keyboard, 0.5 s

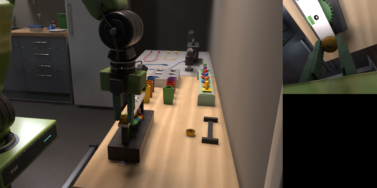R -47 312 664, 0 100 0, 93 0 -38, 27. Base. Camera 426, 0 33 94, 100 0 0

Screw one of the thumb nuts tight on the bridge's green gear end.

> e44 x27
